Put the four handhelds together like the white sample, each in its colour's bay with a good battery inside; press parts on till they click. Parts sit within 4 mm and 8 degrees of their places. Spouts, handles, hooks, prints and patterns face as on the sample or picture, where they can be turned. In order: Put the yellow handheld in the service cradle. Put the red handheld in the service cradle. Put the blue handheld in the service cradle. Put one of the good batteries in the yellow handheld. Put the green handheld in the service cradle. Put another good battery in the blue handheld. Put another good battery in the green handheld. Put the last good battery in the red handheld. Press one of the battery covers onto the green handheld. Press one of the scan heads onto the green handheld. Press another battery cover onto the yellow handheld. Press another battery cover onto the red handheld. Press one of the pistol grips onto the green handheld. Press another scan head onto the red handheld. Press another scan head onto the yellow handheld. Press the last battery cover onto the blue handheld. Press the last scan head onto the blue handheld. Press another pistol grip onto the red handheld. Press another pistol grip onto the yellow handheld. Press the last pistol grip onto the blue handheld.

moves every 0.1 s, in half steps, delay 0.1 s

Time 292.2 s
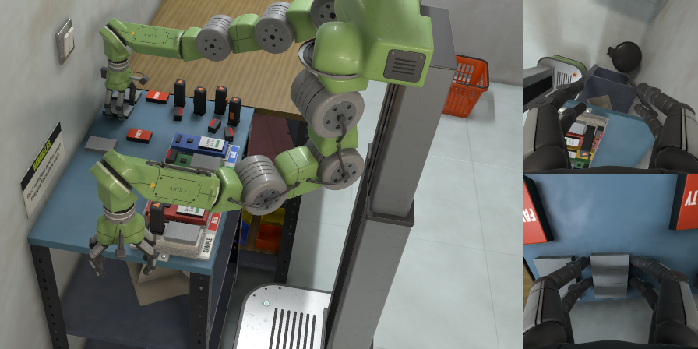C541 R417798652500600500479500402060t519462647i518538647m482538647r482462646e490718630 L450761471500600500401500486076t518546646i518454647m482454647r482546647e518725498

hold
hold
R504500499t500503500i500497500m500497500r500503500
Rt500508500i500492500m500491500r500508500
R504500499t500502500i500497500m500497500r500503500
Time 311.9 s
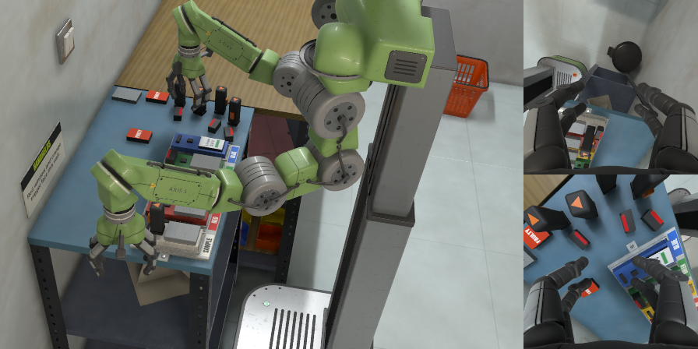C541 R471771641500600499581499442062t519461647i518539647m482539646r482461647e540730616 L451761471500600500401500486076t518546646i518454647m482454647r482546647e518725498

R522506582503476501500
R515510548502486499500
R506510521502492499500
R502506506
hold
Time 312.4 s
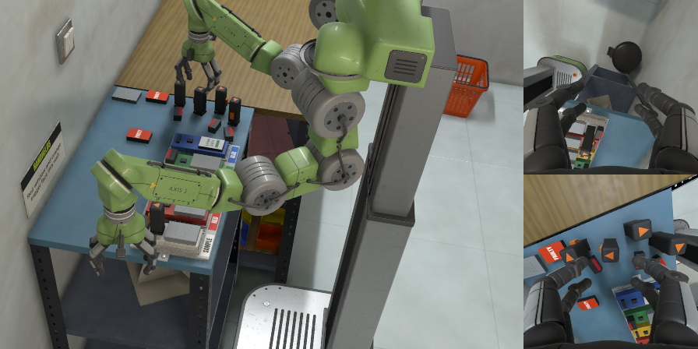C541 R475773655500600499590499456062t519461647i518539647m482539646r482461647e540730620 L451761471500600500401500486076t518546646i518454647m482454647r482546647e518725498

hold
hold
hold
R502506499500502500500t500503500i500497500m500497501r500503500e502498499
R502512499t500508500i500492500m500492501r500508500
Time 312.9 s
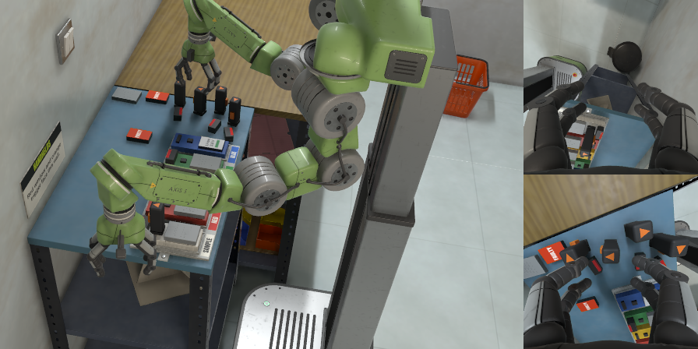C541 R475773655500600500589500455061t519461647i518538647m482538646r482461647e540730620 L451761471500600500401500486076t518546646i518454647m482454647r482546647e518725498

R502514499500502500500t500509500i500492500r500508500
R502514499t500506499i500491499m500491499r500509499
R502512499501502502500t500502500i500498500m500498500r500502500
R502516499t500502500i500499500m500499500r500501500
R503520501t500509498i500488497m500488497r500512497
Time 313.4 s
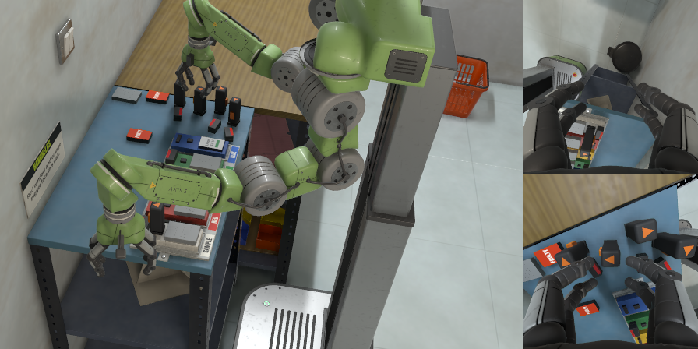C541 R474777655500600500589500454044t519470647i518530647m482530647r482470647e541732619 L451761471500600500401500486076t518546646i518454647m482454647r482546647e518725498

R503524501t500502500i500498500m500498500r500502500
R503522501t500504499i500494499m500494499r500506499
R502518499t500498501i500503501m500503501r500497501
Ri500502501r500498501
R502502499
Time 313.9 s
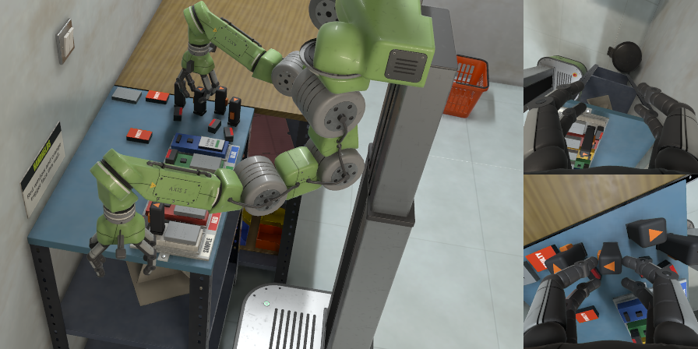C541 R475782655500600500589500454035t519474646i518525646m482525646r482475646e541734619 L450761471500600500401500486076t518546646i518454647m482454647r482546647e518725498

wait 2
R503500501t500505500i500494500m500495500r500506500
R503502501t500511500i500489500m500489500r500511500
Rt500504499i500494498m500495499r500506498
Rt500512496i500482493m500483494r500518493
Rt500521490i500468484m500472486r500528485
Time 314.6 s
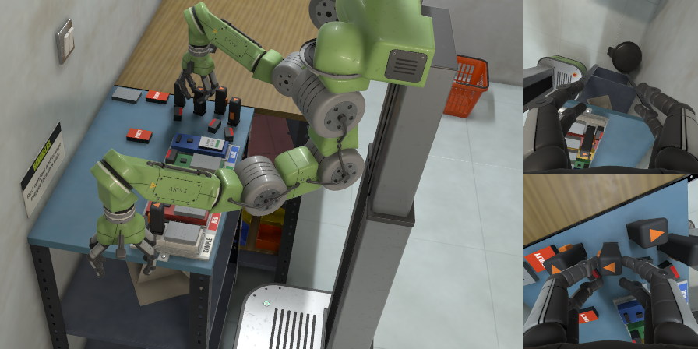C541 R475783655500600500589500454028t519478647i518522647m482518646r482482646e541734619 L451761471500600500401500486076t518546646i518454647m482454647r482546647e518725498

Rt500527487i500462480m500468482r500532482
Rm500479488r500520488
R500496500t500528487i500461480m500479488r500521489
R502492499i500461479
R500484496
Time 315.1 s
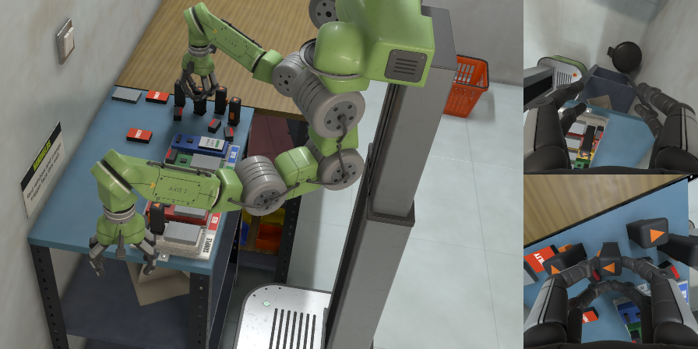C541 R474783655500600500589500454024t519480646i518520646m482506641r482496640e541734619 L451761471500600500401500486076t518546646i518454647m482454647r482546647e518725498

R501468482500498500500
R500456461500494500500
R497452428500490500500
R494456395500484500500
R493464371499482498500
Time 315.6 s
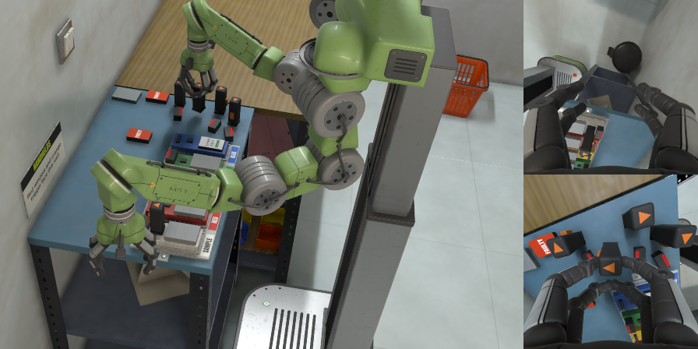C541 R474774645499600500591501459024t519480646i518520646m482506641r482496641e544730615 L451761471500600500401500486076t518546646i518454647m482454647r482546647e518725498

R492472363499480498500
R491478361497480499500
R490480362498480501500
R492482363498480501500
R493484371498482501500
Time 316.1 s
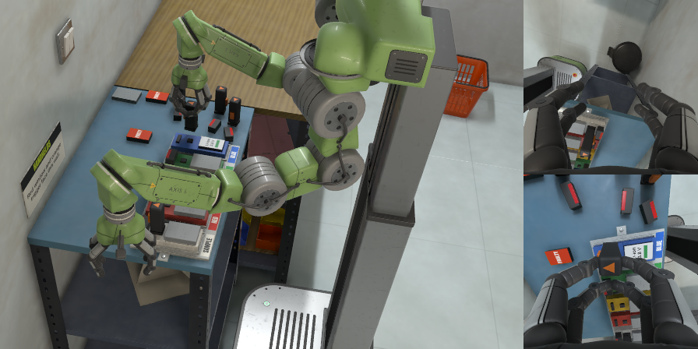C541 R471767609500600501597501476024t519480646i518520646m482506641r482496641e544728608 L450761471500600500401500486076t518546646i518454647m482454647r482546647e518725498

R494496395497486499500
R496506422497490499500
R498512453497494499500
R501510480498496501500
hold
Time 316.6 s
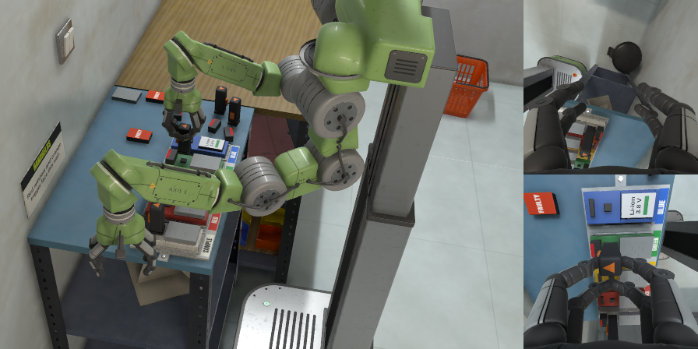C541 R470768588500600501599500485024t519480646i518520646m482506641r482496641e541729604 L450761471500600500401500486076t518546646i518454647m482454647r482546647e518725498

hold
hold
hold
R503512501500498500500
R503524501500496500500
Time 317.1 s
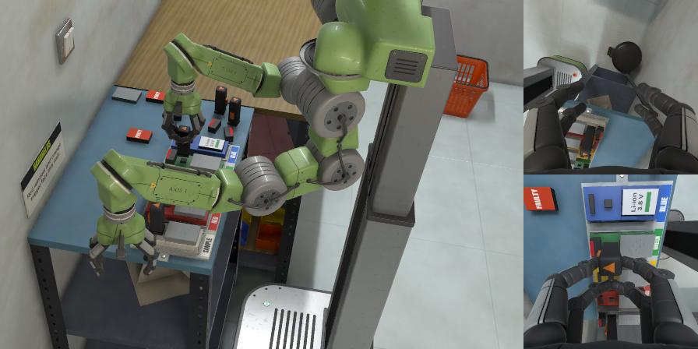C541 R470768587500600500599500486024t519480646i518520646m482506641r482496641e541730604 L451761471500600500401500486076t518546646i518454647m482454647r482546647e518725498

R503526501
R501516502
R501512502
R503510501
R503512501
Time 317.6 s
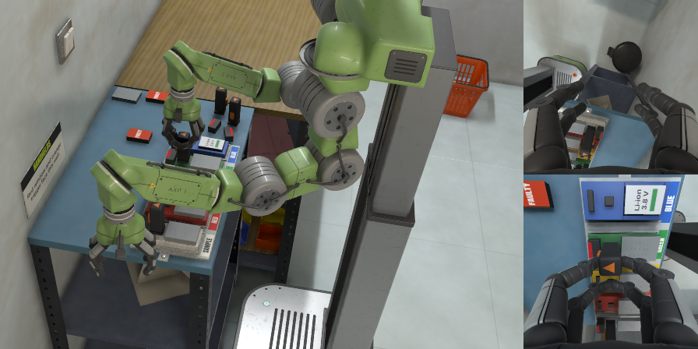C541 R469774587500600500599500488024t519480646i518520646m482506641r482496641e542733604 L450761471500600500401500486076t518546646i518454647m482454647r482546647e518725498

R504514500
R505520502
R508532503
R508542503
R508548503
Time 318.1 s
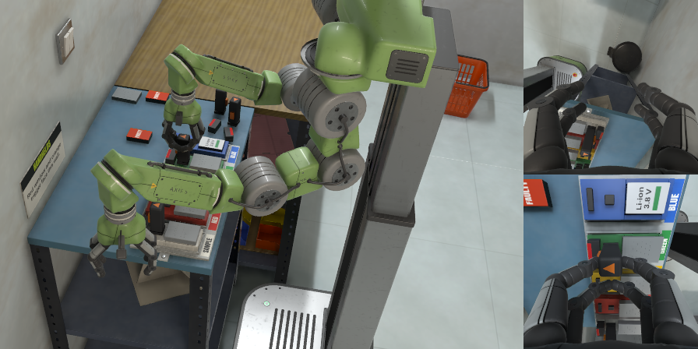C541 R470776587498600501599502488024t519480645i518520645m482506641r482496641e542735604 L451761471500600500401500486076t518546646i518454647m482454647r482546647e518725498

hold
hold
R506530504i500462482m500478487r500521487
R503516503
R501514504
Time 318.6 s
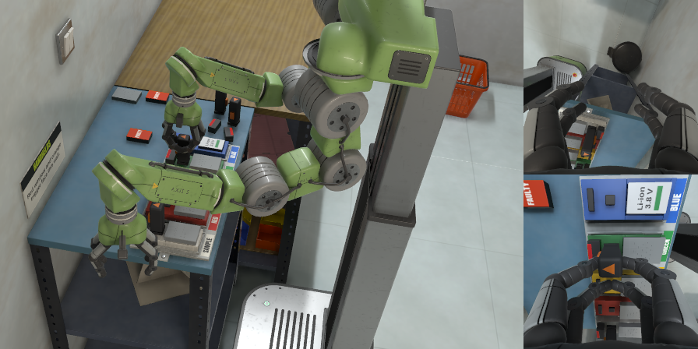C541 R470776587498600502599502488024t519480645i518520644m482506641r482496641e542735604 L451761471499600500401500486076t518546646i518454647m482454647r482546647e518725498

hold
hold
R503502503
R503490503
R503490503
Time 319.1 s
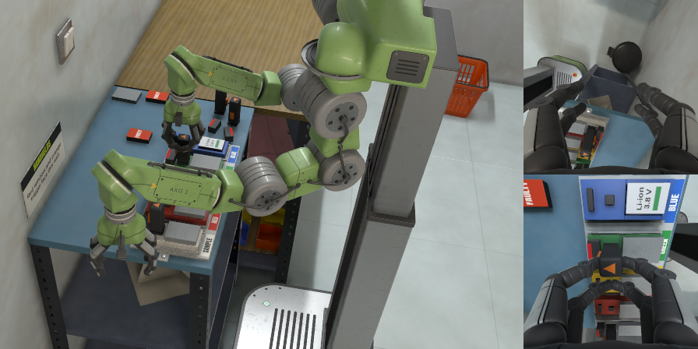C541 R470775587500600501599500488024t519480645i518521645m482506641r482496641e542734604 L451761471500600500401500486076t518546646i518454647m482454647r482546647e518725498

hold
R504494500i500460479
hold
hold
hold
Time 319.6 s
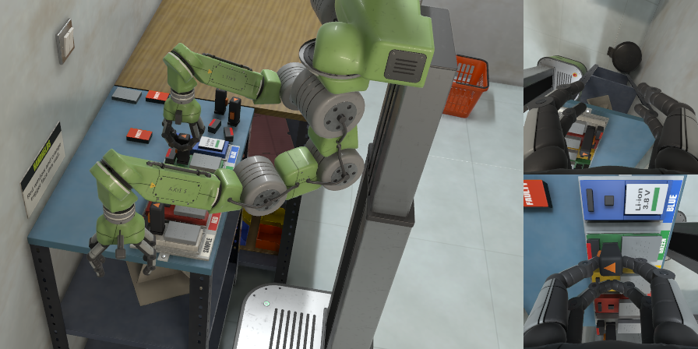C541 R470775587500600500599500488024t519480645i518521646m482506641r482496641e542734604 L451761471500600500401500486076t518546646i518454647m482454647r482546647e518725498

hold
R501504502t500514495i500478492m500488495r500511495
R503506501t500500499i500499500m500499500r500501500
R504504500t500499500i500501500m500501500r500499500
Rt500499500i500501500r500499500
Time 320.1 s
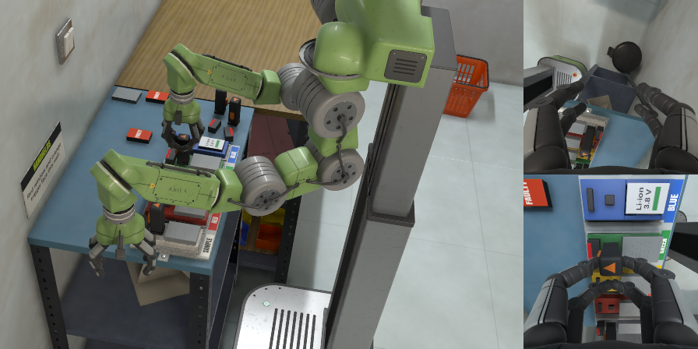C541 R469775587500600500599500488027t519478646i518522646m482507642r482495642e542734604 L450761471500600500401500486076t518546646i518454647m482454647r482546647e518725498

Rt500499500i500502500m500501499r500499499
Rt500499500i500503500m500502500r500498500
R503496501t500494500i500506500m500512502r500487502
R501484504500502500500t500493500i500504500m500515503r500483504
R500466511500512500500t500496501i500502500m500514504r500484504
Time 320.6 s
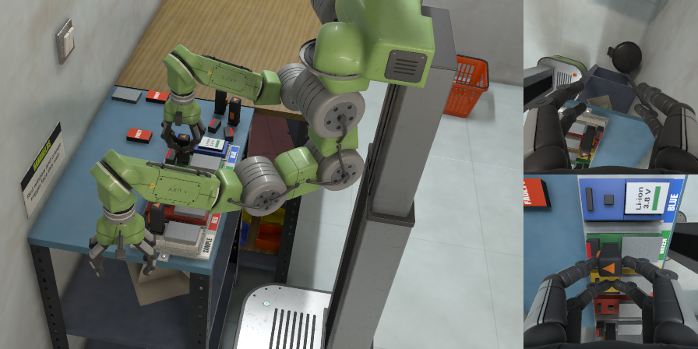C541 R470775587500600500599500488037t519474646i518526646m482514643r482487642e542734604 L450761471500600500401500486076t518546646i518454647m482454647r482546647e518725498

R500452522500526500500t500500501m500509503r500490503
R498454542500554500500t500502501m500505502r500494502
R494466561500580500500
R492484577500598500500
R491500584500608500500m500501500e492502518 Le498502501
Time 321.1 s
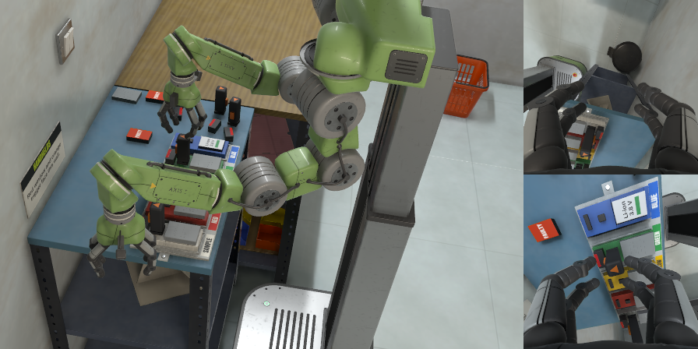C541 R468765597500600500583500445039t519473647i518527646m482526647r482474647e540730606 L451761471500600500401500486076t518546646i518454647m482454647r482546647e518725498

R489514586500612500500e490502519
R489518584500612500500e490504519
R491520584502612499500e489504520
R491520584502610499500e487502520
R491522585503612501500e485504521
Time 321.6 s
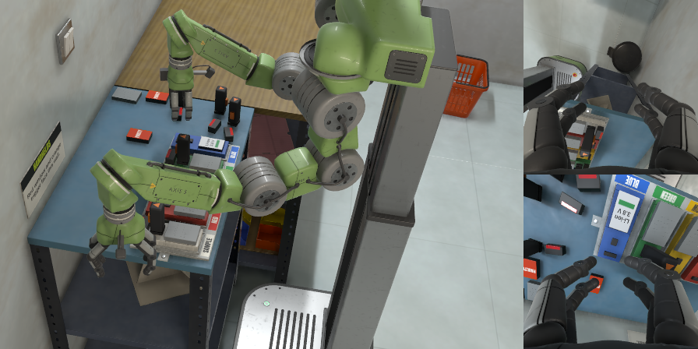C541 R465769619501600499498499400038t519473647i518527646m482527647r482473647e537730612 L450761471500600500401500486076t518546646i518454647m482454647r482546647e518725498

R491522585503612501500e484512524
R491526584501612502500
R491530584500612500500
R492538581500608500500
R491548575503600501500
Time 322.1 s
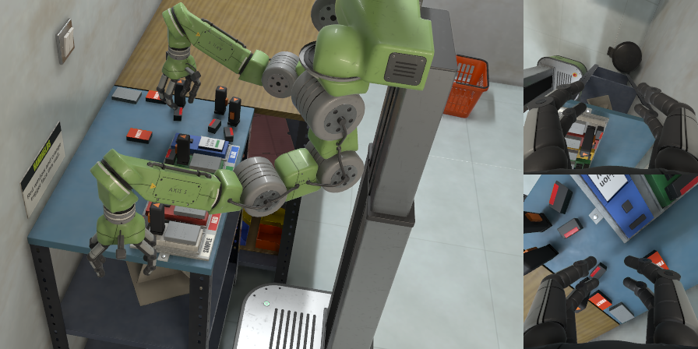C541 R462777641501600499414500449038t519473647i518527646m482527647r482473647e531736619 L451761471500600500401500486076t518546646i518454647m482454647r482546647e518726498

R495554556503578501500
R498552538501552502500
R501538519501526502500
R500520506503510501500
R502508499
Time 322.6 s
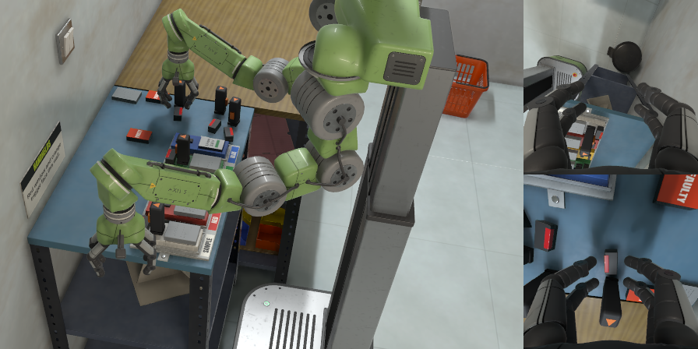C541 R461789652500600499400500498038t519473647i518527646m482527647r482473647e529743622 L450761471500600500401500486076t518546646i518454647m482454647r482546647e518726498

R502502499
hold
hold
R502506499t500504499i500496500m500496500r500504500
R502514499500502500500t500508498i500490498m500490498r500510498
R502518499t500503500i500499500m500498500r500502500
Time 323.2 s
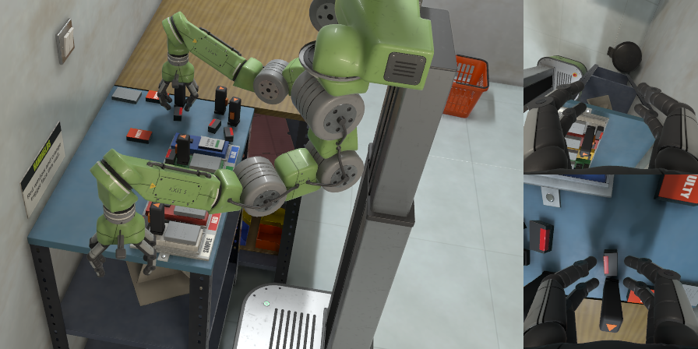C541 R460791652500600500400500498034t519475647i518526646m482525646r482475647e530744622 L450761471500600500401500486076t518546646i518454647m482454647r482546647e518726498

R502518499t500503499i500496499m500495499r500505499
R503520501t500499501i500502501m500502501r500498501
R503522501
R503518501i500501501
R502514499
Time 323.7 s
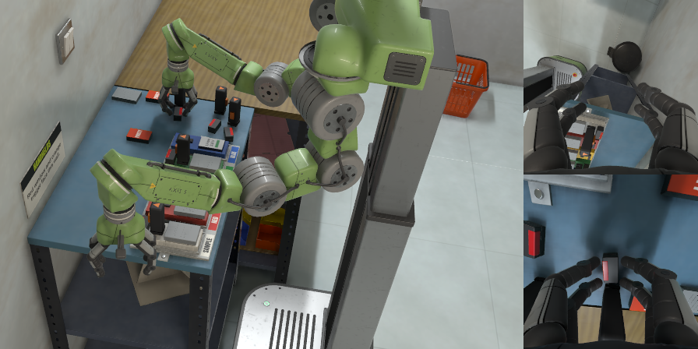C541 R460796652500600500400500499029t519477647i518523646m482522646r482478647e530746622 L451761471500600500401500486076t518546646i518454647m482454647r482546647e518726498

R502506499r500499500
hold
hold
R503500501t500506500i500495500m500495500r500506500
R503502501t500511500i500489500m500489500r500511500
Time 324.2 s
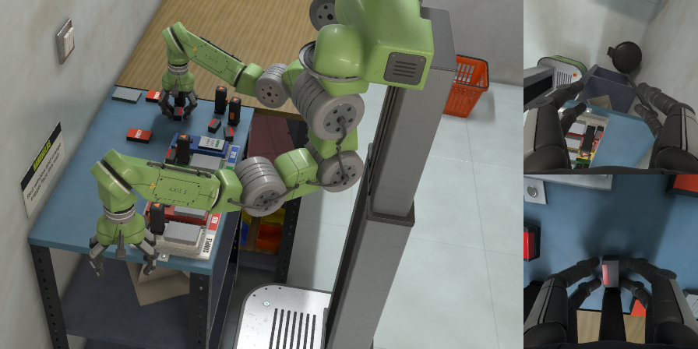C541 R461798652500600500400500499027t519479647i518522647m482522647r482478647e530747622 L451761471500600500401500486076t518546646i518454647m482454647r482546647e518726498

Rt500506498i500492498m500492498r500508498
R500500500t500512494i500481492m500482492r500518492
Rt500520490i500471485m500471485r500529485
Rt500522489i500470484m500470484r500530484
Rt500521490i500471485m500471485
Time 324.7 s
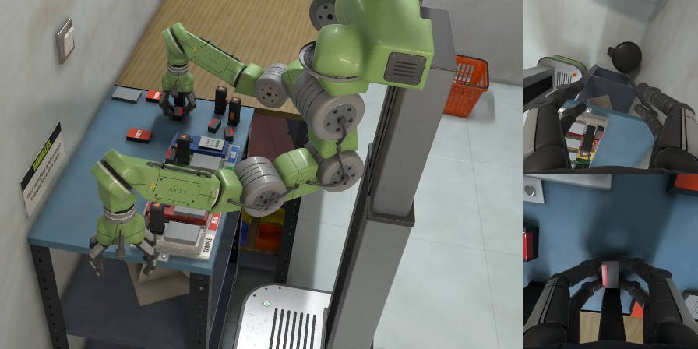C541 R460798652500600500400500499017t519483646i518517646m482517646r482483646e530747622 L450761471500600500401500486076t518546646i518454647m482454647r482546647e518726498

hold
R504492500r500529485
R504484499
R501464497498498501500
R501440491498494501500
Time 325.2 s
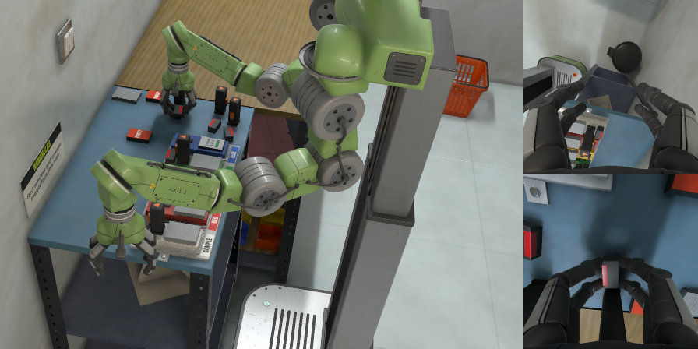C541 R460794652500600500400500498017t519484646i518517646m482517646r482483646e530746622 L451761471500600500401500486076t518546646i518454647m482454647r482546647e518726498

R501414480500482500500
R500400463500468500500
R498398436500448500500
R497410413499430498500
R497434391499412498500
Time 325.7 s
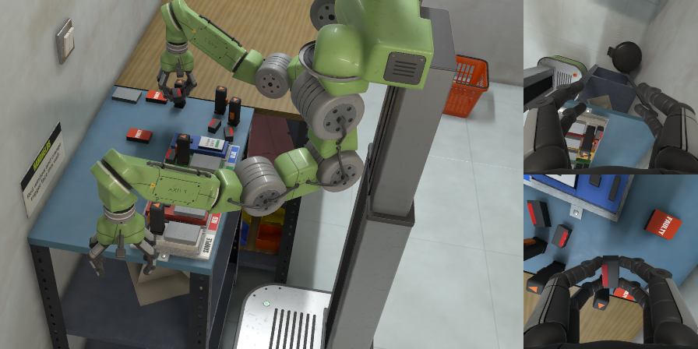C541 R460771640499600500407499463017t519484646i518517646m482517646r482483646e530734618 L451761471500600500401500486076t518546646i518454647m482454647r482546647e518726498

R497456380499400498500
R497474374500396500500
R495484375500394500500
R495490375499394498500
R497494374499394498500e497468465 Le498502501
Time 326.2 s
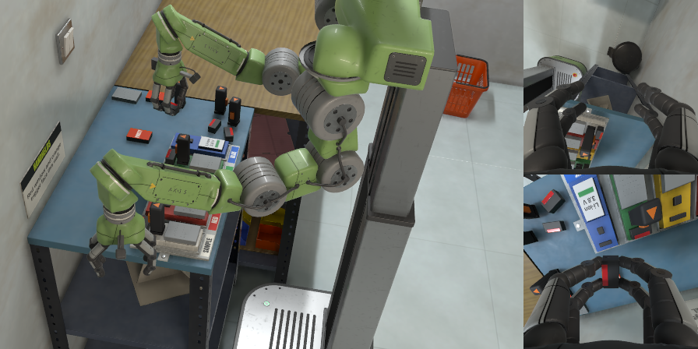C541 R458764607500600501474501403017t519484646i518517646m482517646r482483646e531726608 L451761471500600500401500486076t518546646i518454647m482454647r482546647e518726498

R497496374498394501500
R497498374498394501500
R497502374498394501500
R496504377497396499500
R496516377497396499500
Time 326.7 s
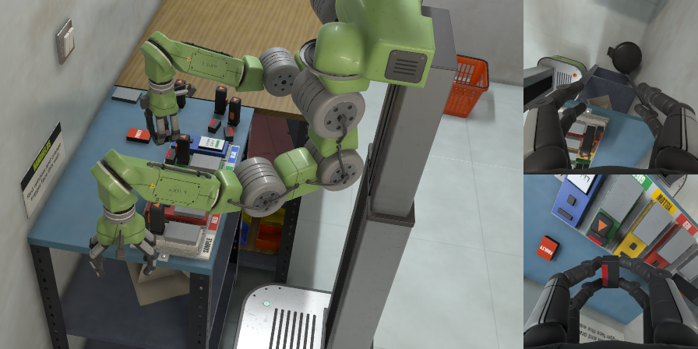C541 R457764574500600501564500423017t519484646i518517646m482517646r482483646e528720597 L451761471500600500401500486076t518546646i518454647m482454647r482546647e518726498

R496530383498402501500
R496552400496416501500
R496568422496434501500
R499574451496456501500
R501566476499476503500
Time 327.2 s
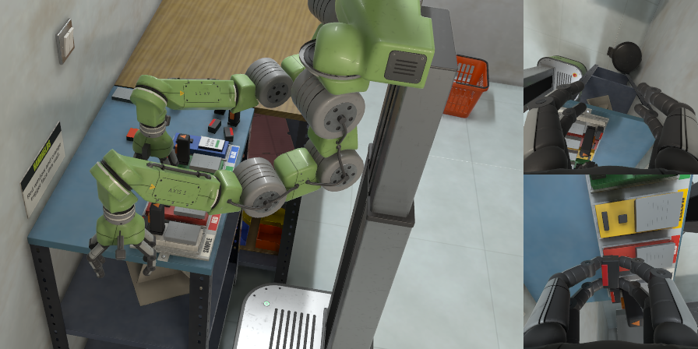C541 R456778550501600501598499481017t519484646i518517646m482517646r482483646e523723587 L450761471500600500401500486076t518546646i518454647m482454647r482546647e518726498

R501544493499490503500
R500522500
R501508502
hold
hold
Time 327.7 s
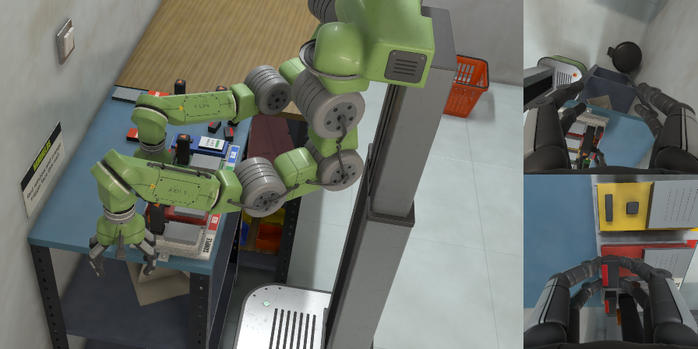C541 R456785549500600500599500486017t519484646i518517646m482517646r482483646e523726587 L451761471500600500401500486076t518546646i518454647m482454647r482546647e518726498

R501506504498498501500t499523489i500467482m500468483r500532483
R501512504t499524487i500465480m500465480r500535480
R501514504500498500500t500525487i500464479
R501512502
R501512502m500464480r500535480
R503512501
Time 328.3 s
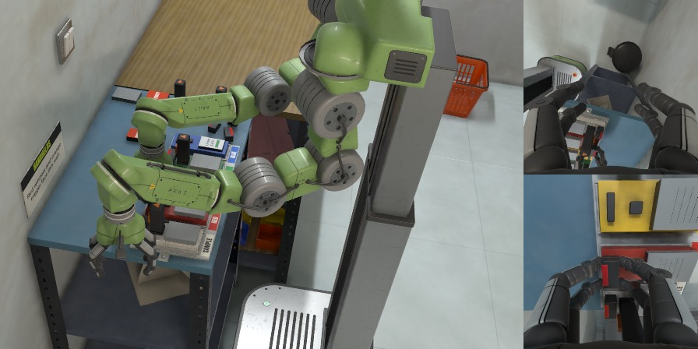C541 R455788549500600500599500487017t519484645i518517646m482517646r482483645e523728587 L450761471500600500401500486076t518546646i518454647m482454647r482546647e518726498

R503512501
R505516502
R506524504
R506534504
R506540504
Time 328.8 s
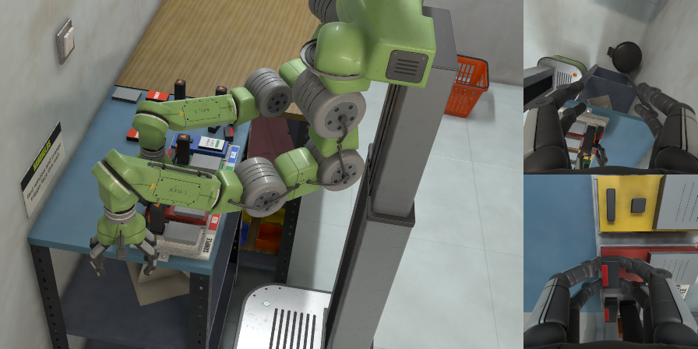C541 R455790549499600500599501487017t519484645i518517645m482517645r482484645e523729587 L451761471500600500401500486076t518546646i518454647m482454647r482546647e518726498

R507544506
R507540506
R507536506
R504522505
R503510503
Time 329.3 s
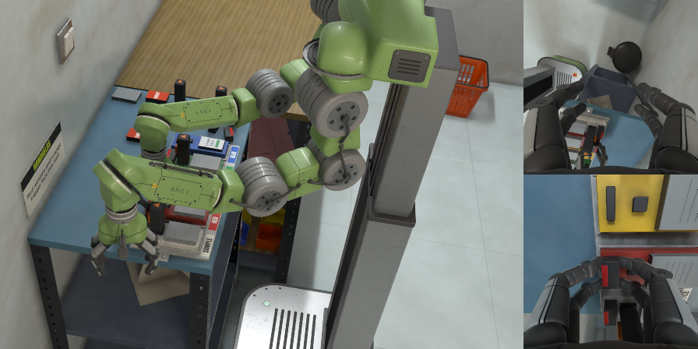C541 R455791549498600499599502487016t519484645i518517645m482516645r482484645e523729587 L451761471499600500401499486076t518546646i518454647m482454647r482546647e517726498

R501506504
hold
hold
hold
R503498503
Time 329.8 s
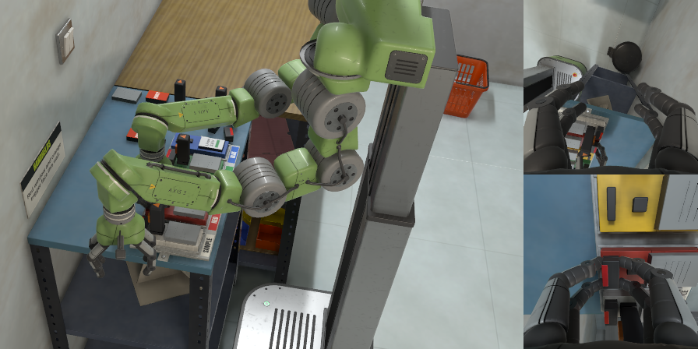C541 R455791549500600500599500487017t519484645i518517645m482517645r482484645e523729587 L451761471500600500401500486076t518546646i518454647m482454647r482546647e518726498

R503490503
R503490501
hold
hold
hold
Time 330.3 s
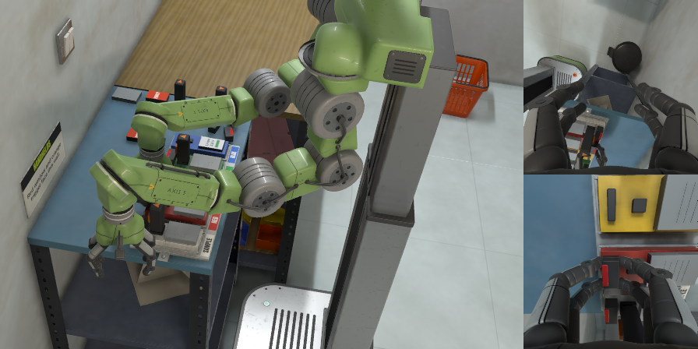C541 R455790549500600500599500487017t519484645i518517645m482517646r482484645e523729587 L450761471500600500401500486076t518546646i518454647m482454647r482546647e518726498

hold
hold
hold
R501502502t500513495i500480492m500480492r500519492
R503506503t500501500i500499500m500499500r500501500
R503504503t500499500i500501500m500501500r500499500
